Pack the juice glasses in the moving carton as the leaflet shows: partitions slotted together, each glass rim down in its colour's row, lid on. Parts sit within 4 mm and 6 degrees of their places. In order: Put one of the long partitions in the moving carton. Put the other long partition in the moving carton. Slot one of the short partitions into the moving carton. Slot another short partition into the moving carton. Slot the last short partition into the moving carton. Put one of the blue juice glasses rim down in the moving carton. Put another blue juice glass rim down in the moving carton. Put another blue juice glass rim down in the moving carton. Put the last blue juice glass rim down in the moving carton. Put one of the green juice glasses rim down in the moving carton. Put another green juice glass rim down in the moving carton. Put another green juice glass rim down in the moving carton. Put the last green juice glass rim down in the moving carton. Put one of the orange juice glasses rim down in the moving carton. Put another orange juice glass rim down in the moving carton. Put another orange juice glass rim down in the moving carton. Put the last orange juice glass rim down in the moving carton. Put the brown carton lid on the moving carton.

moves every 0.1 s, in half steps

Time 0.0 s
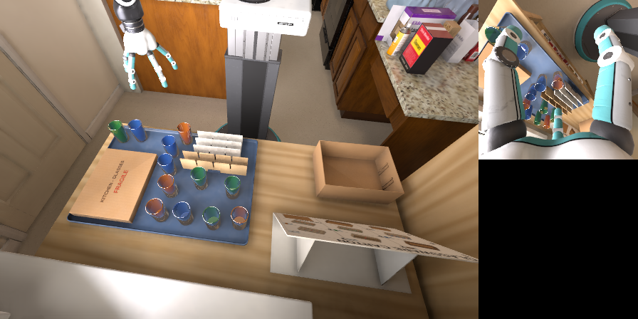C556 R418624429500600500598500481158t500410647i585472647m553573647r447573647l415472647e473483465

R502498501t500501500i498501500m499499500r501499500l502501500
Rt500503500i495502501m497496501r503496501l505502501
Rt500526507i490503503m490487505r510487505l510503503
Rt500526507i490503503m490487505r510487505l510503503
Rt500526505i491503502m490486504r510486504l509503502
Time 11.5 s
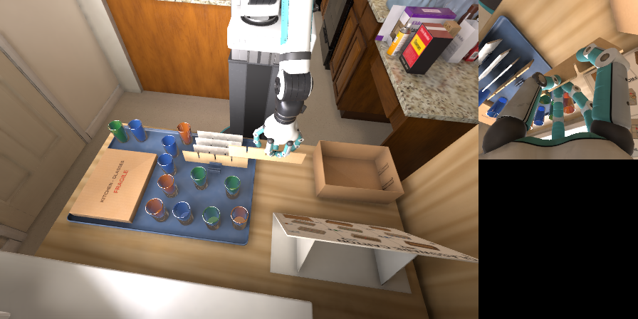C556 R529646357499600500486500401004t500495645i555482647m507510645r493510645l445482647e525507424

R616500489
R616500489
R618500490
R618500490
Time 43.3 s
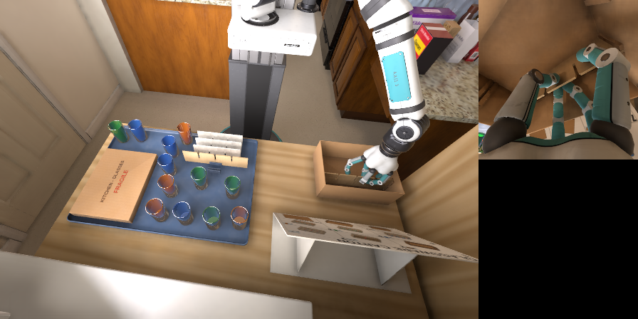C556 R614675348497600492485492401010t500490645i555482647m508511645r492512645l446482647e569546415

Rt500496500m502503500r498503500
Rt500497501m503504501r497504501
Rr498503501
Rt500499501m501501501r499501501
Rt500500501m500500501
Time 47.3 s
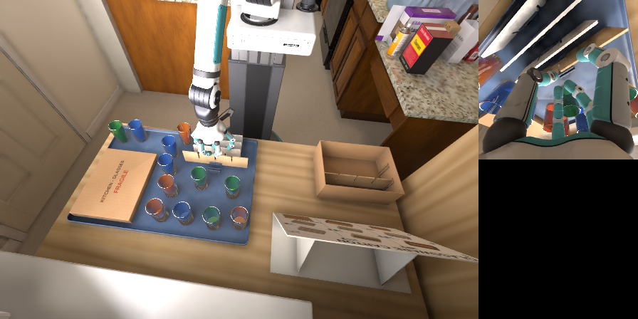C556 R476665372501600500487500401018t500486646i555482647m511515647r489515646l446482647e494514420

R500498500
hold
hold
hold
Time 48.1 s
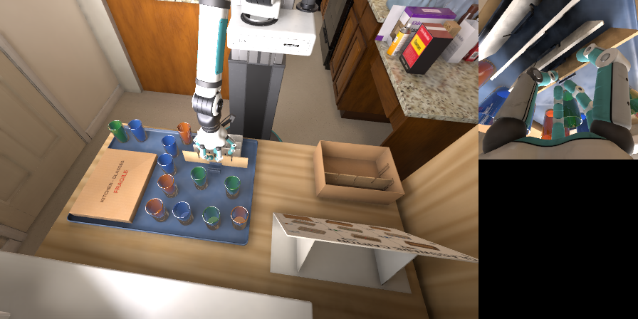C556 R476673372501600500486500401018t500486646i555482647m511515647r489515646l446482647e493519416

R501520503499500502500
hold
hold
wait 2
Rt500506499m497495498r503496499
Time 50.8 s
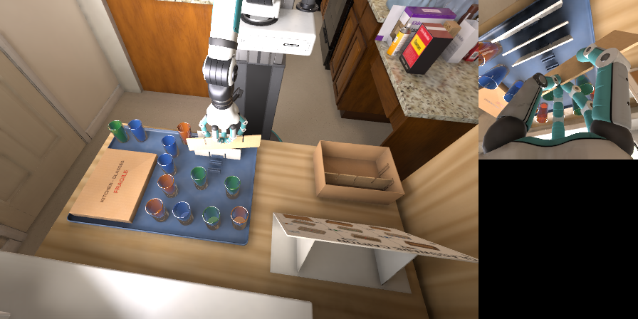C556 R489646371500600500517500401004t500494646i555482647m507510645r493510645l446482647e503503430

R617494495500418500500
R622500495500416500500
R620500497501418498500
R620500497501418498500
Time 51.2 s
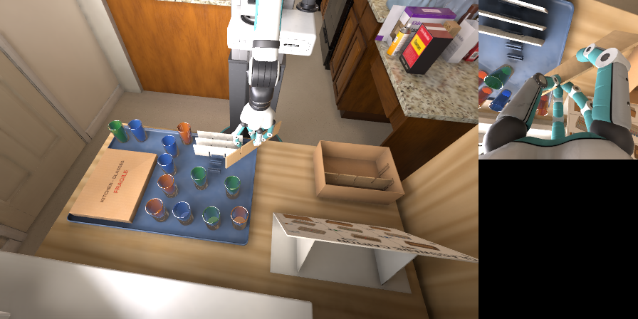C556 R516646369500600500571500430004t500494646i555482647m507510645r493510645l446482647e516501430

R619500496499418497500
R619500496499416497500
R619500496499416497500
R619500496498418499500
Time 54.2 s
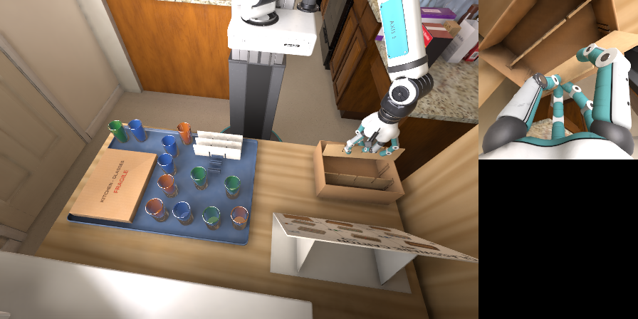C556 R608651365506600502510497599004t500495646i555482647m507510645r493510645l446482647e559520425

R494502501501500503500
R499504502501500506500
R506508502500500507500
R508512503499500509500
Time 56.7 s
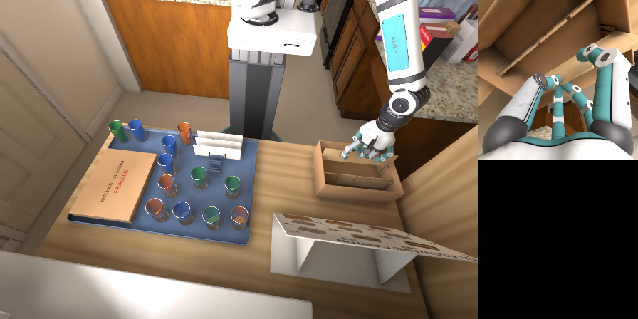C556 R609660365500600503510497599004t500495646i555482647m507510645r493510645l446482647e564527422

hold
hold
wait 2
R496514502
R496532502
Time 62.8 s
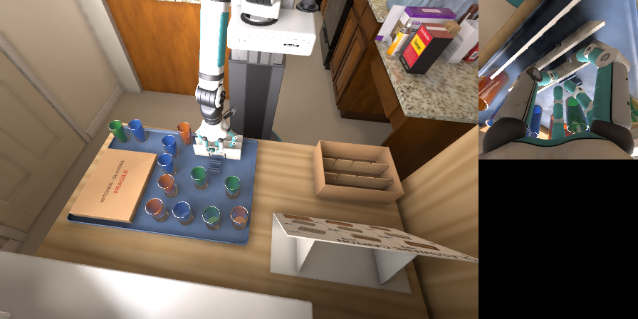C556 R477673380500600501487501401018t500485647i555482647m511515646r489515646l446482647e493516419

R501520503
hold
hold
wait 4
Rt500506499m497496499r503496499
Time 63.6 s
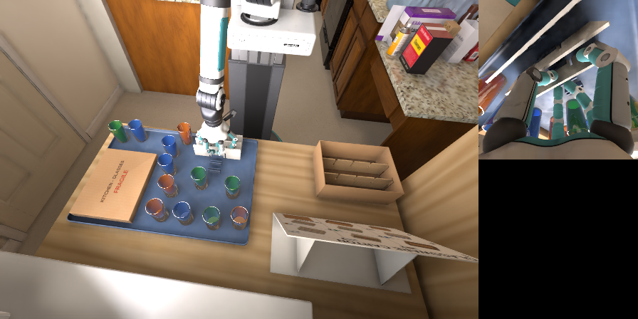C556 R478674380500600500487500401018t500485647i555482647m511515646r489515646l446482647e492518417

hold
Rt500506499m497496499r503496499
Rt500506498m497495498r503495498
Rm497495498r503495498
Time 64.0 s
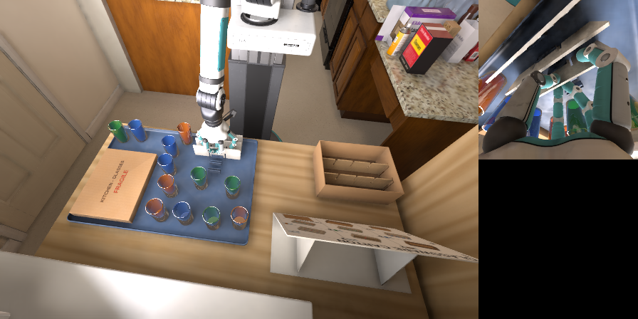C556 R478674380500600500487500401006t500492645i555482647m508511645r492511645l446482647e492518417

Rt500505498m497495498r503495498
Rt500506498r504495498
Rt500507498m496495497r504495497
Rt500508497
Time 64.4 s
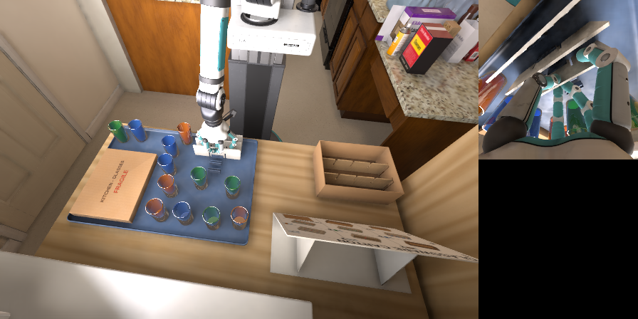C556 R478674380500600500487500401004t500493646i555482647m507510645r493509645l446482647e492518417

R499500502t500509496
Rt500509495
hold
R499496502
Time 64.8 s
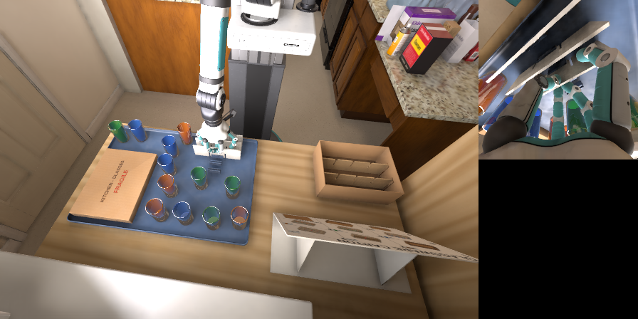C556 R478674380500600501487501401004t500495646i555482647m507510645r493510646l446482647e492518417

R499482502
R499464502
R499444502
R502426501
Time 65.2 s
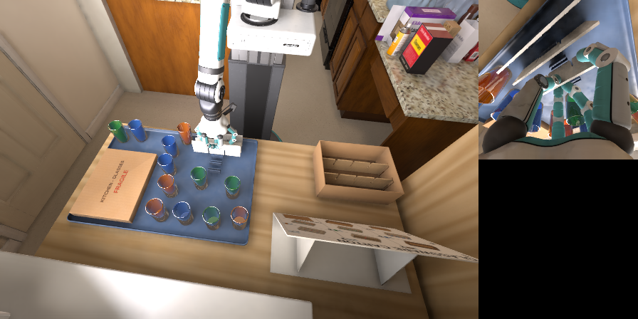C556 R477665380500600500487500401004t500495646i555482647m507510646r493510646l446482647e494513422

R507410500
R518404498500504500500
R551422493500518500500
R585450485500532500500
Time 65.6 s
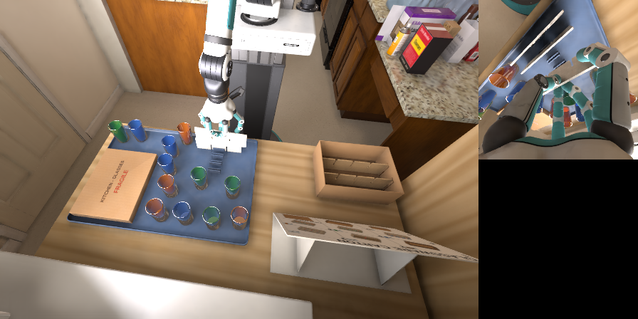C556 R485648379499600500478500402004t500495646i555482647m507510645r493510646l446482647e501501433

R607476481501540498500
R616492479501542498500
R617500480501542498500
R617502480498540499500
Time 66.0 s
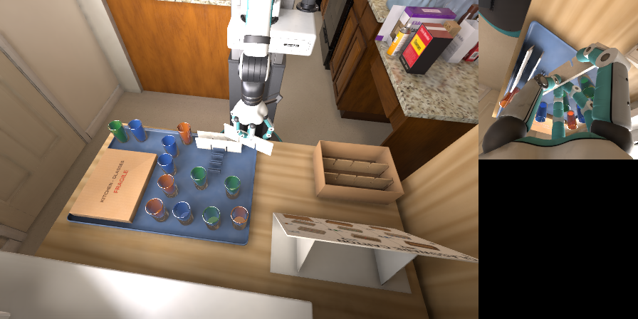C556 R510646374499600501449500414004t500495646i555482647m507510645r493510646l446482647e513500433

R619502481498540499500
R619502481499542497500
R617502480499542497500
R616500479499540497500
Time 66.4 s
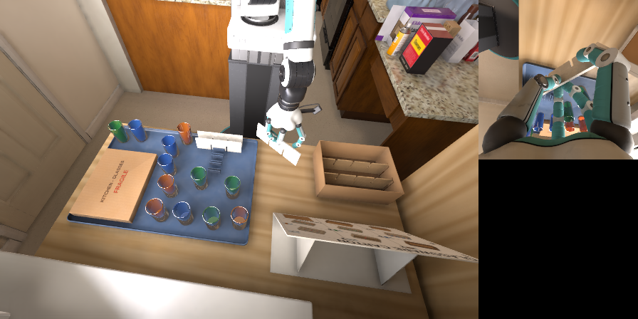C556 R536646370499600500425500433004t500495646i555482647m507510645r493510646l446482647e525502430

R617500478499540497500
R618500479499542497500
R617502480499542497500
R614500481498540499500
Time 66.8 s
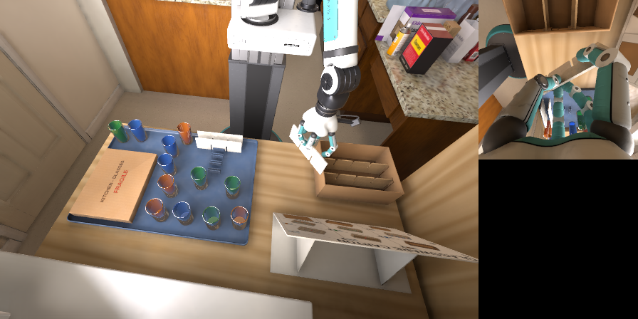C556 R559647365500600500410500456004t500495646i555482647m507510645r493510646l446482647e537506427

R614500481498540499500
R617500480499542497500
R617500480499542497500
R614500481501540498500
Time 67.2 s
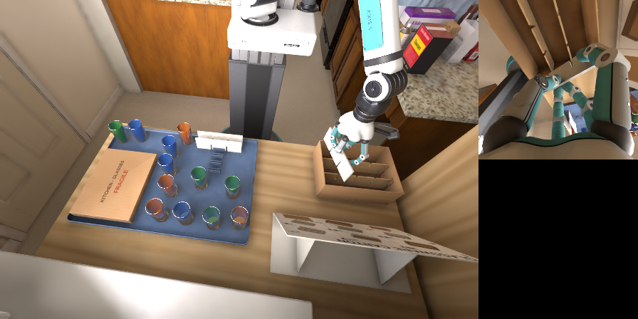C556 R588647360500600500401500489004t500495646i555482647m507510645r493510646l446482647e549513425

R603498483500536500500
R589498486498532499500
R567498490499524497500
R543498493499516497500
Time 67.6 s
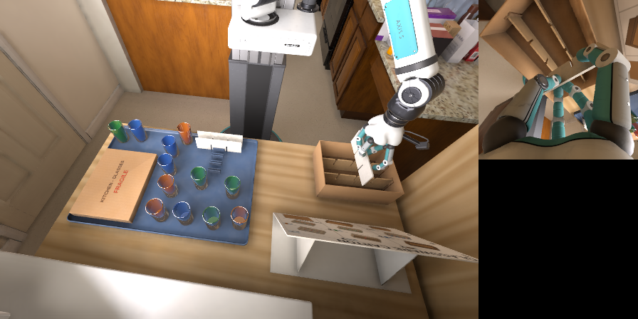C556 R606647357500600501401500511004t500495646i555482647m507510645r493510646l446482647e559521423

R521498497498508499500
hold
hold
hold
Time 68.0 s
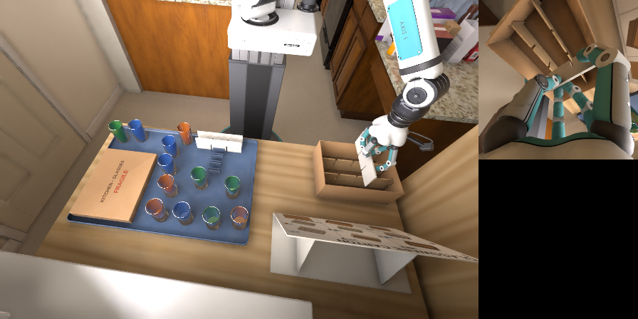C556 R607647356500600500401500513004t500495646i555482647m507510645r493510646l446482647e560522423

hold
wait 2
R499502504507500497500
R501508503512498496500
R500510500512498496500
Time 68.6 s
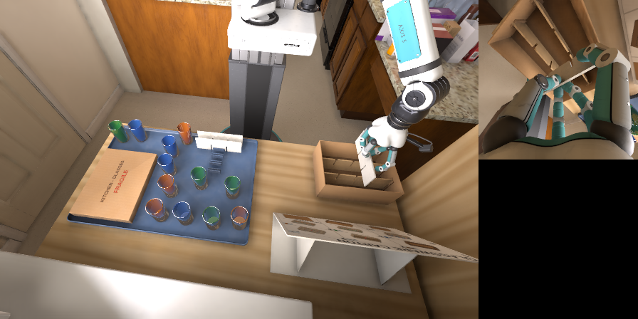C556 R608648357502600505401501512004t500495646i555482647m507510645r493510646l446482647e560524421

R498510499509500497500
R498508499506500499500
R498508496
R498504496
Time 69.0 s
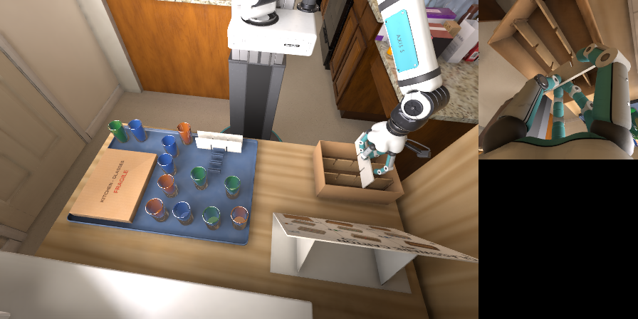C556 R608651356503600509401502512004t500495646i555482647m507510645r493510646l446482647e560528419

R496502495
R498500499496500499500
R498504506492500502500
R499508512489500502500
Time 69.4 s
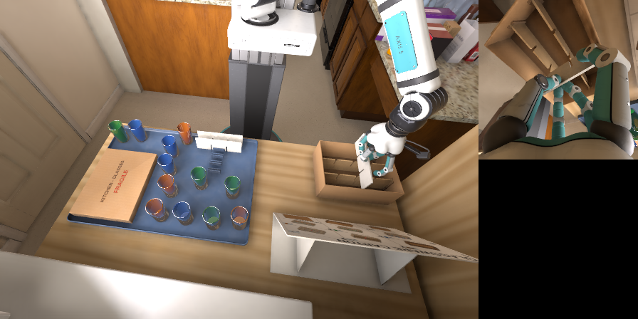C556 R608652355502600507401502512004t500495646i555482647m507510646r493510646l446482647e561528419

R498512513487500501500
R500516510
R500522507
R499532504
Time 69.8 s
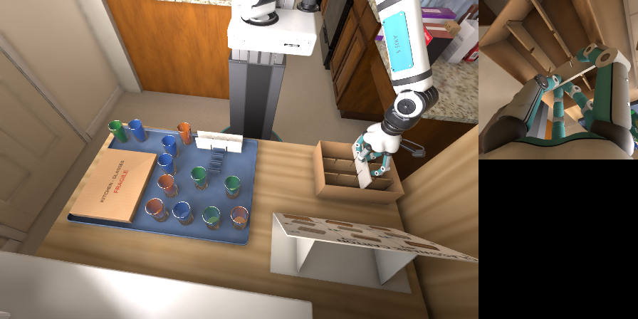C556 R608656357502600501401502512004t500495646i555482647m507510645r493510646l446482647e562527420

R499536502
R498536503
R498530503
R498522503
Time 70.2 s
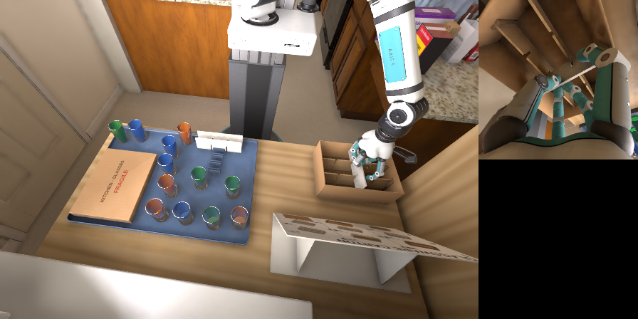C556 R608664357502600501401501512004t500495646i555482647m507510645r493510646l446482647e563532418

R499516502
R499512502
R499510502
R499504502
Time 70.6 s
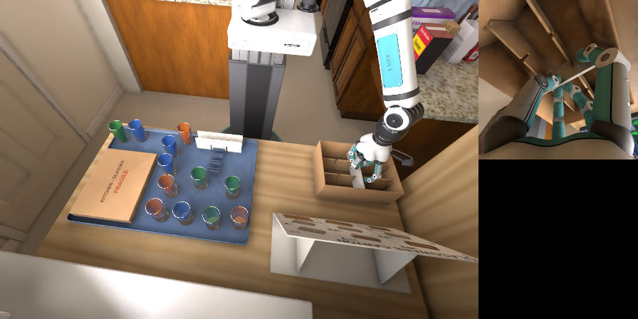C556 R608668357502600501401502512004t500495646i555482647m507510645r493510646l446482647e564534417

R498500503
hold
hold
hold
R499516502
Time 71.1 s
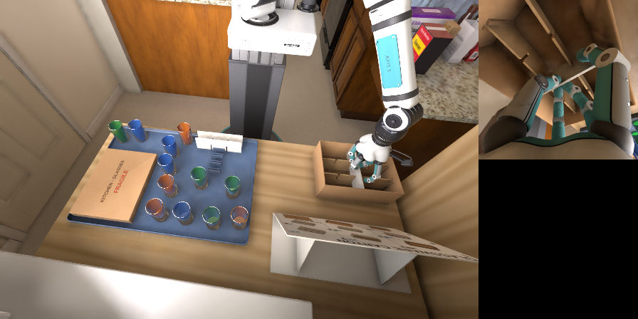C556 R608668357502600501401502512004t500495646i555482647m507510645r493510646l446482647e564535417

R499532502
R498532503
R499520502
R498510503
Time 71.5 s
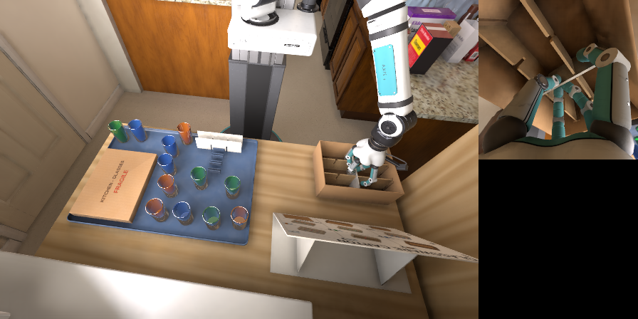C556 R608674357502600501401502512004t500495646i555482647m507510645r493510646l446482647e565539415

hold
hold
Rt500495500m502503500r498503500
hold
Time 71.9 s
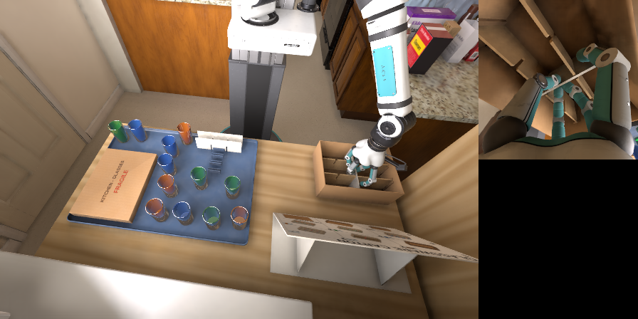C556 R608675357502600501401502512005t500494646i555482647m507511645r493511645l446482647e565539415

Rt500495500m502503500r498503500
Rt500494500m502503500r498503500
Rt500496501m502503501r498503501
Rm502502501r498502501
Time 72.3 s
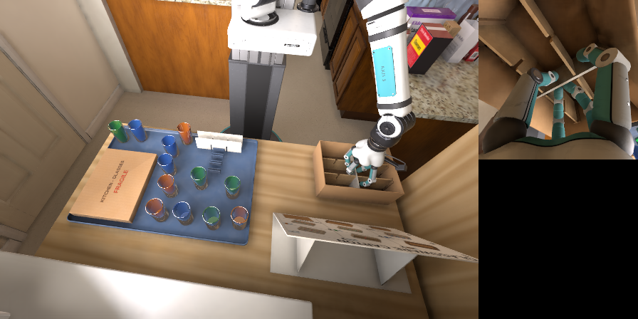C556 R608675357502600501401502512017t500486647i555482647m510515646r490515646l446482647e565539415

hold
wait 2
R499472502
R497448501
R493436503
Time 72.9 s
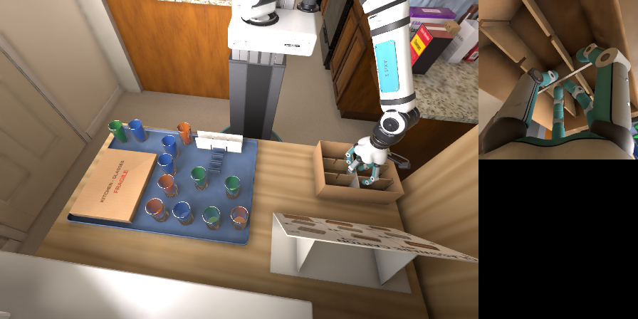C556 R608671357502600501401502512018t500486647i555482647m511515646r489515646l446482647e564535416

R483438508500498500500
R458446512500486500500
R432460519500474500500
R404480524500466500500
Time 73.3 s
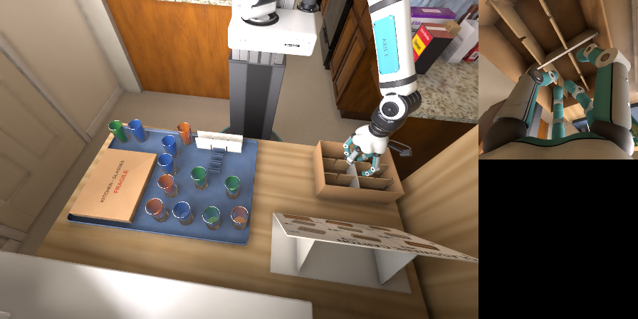C556 R600659359502600501400502502018t500486647i555482647m511515646r489515646l446482647e558524420

R386498529499462502500
R378506534499460502500
R378504534500458500500
R378504534500458500500
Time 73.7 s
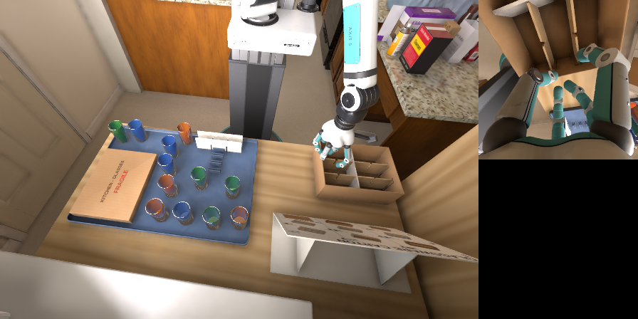C556 R574659365502600501404502472018t500486647i555482647m511515646r489515646l446482647e547515421

R379506532499458502500
R379506532501458503500
R378504531501458503500
R377504532499458502500
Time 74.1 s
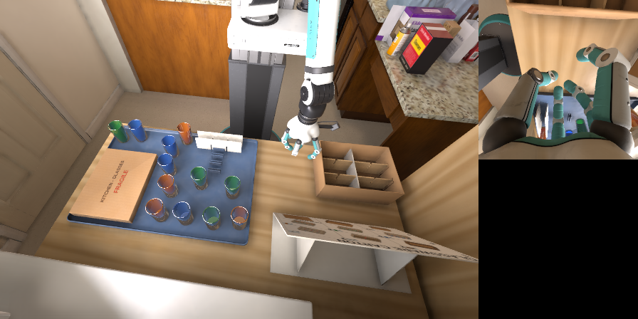C556 R548661372501600501417502444018t500486647i555482647m511515646r489515646l446482647e534510422

R378506534499458502500
R379504532499458502500
R379504532499458502500
R378506534499460502500
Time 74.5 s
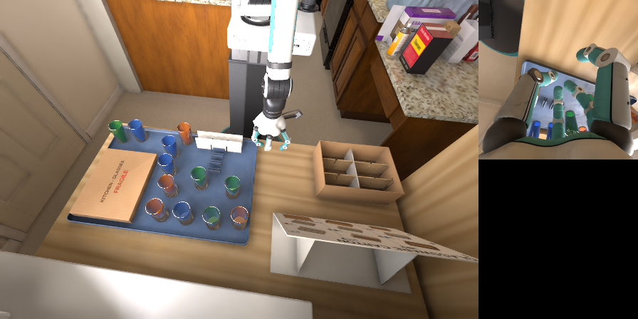C556 R525662378501600500436501423018t500486647i555482647m511515646r489515646l446482647e520507422

R379506532501460503500
R378506531501458503500
R379504532499458502500
R388504530499462502500
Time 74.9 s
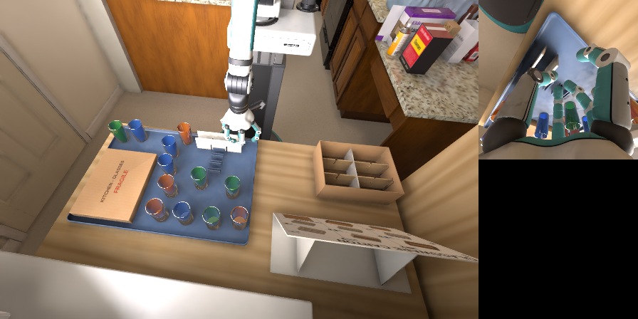C556 R496664385501600500466500406018t500486647i555482647m511515646r489515646l446482647e504507424

R403504526499466502500
R427504518501474503500
R451502512501484503500
R474500506501492503500
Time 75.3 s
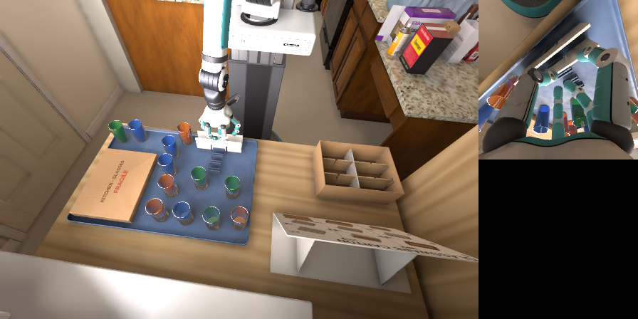C556 R479665390500600500485500401018t500486647i555482647m511515646r489515646l446482647e495508426

hold
hold
R502498501500500500500
hold
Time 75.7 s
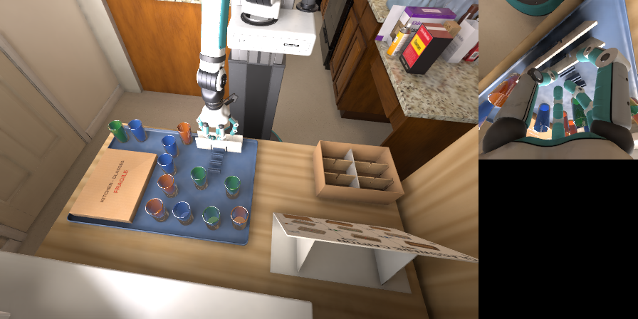C556 R478665390500600500487500401018t500486647i555482647m511515646r489515646l446482647e494508426

hold
hold
R502514501
R503528499
R504532498
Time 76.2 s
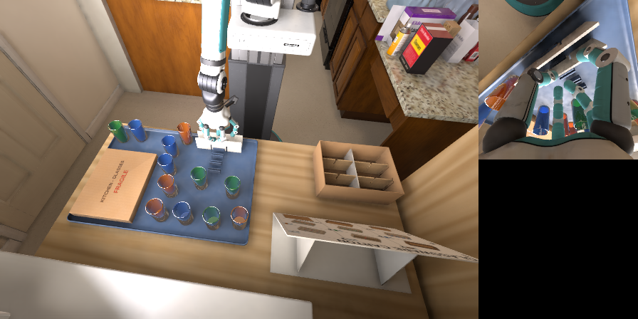C556 R479667390500600500486500401018t500486647i555482647m511515646r489515646l446482647e493511424

R501530498
R501526503
R501522503498500499500
R499512502
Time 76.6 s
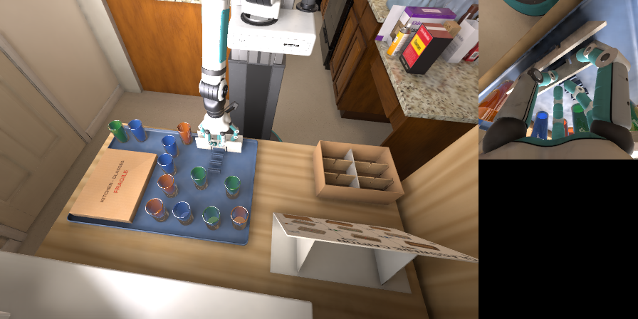C556 R479674389500600500486500401018t500486647i555482647m511515646r489515646l446482647e492515420

R499504502
hold
hold
hold
Rt500508498m497496499r503496499
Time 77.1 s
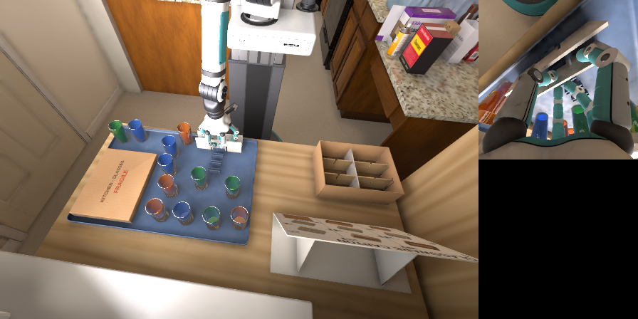C556 R479675389500600500486500401018t500486647i555482647m511515646r489515646l446482647e492515420

hold
Rt500508498m497496499r503496499
Rm497495498r503495498
Rt500506497m497495498r503495498
Rt500506497m497495498r504495498
Rt500507496m497495498r504495497
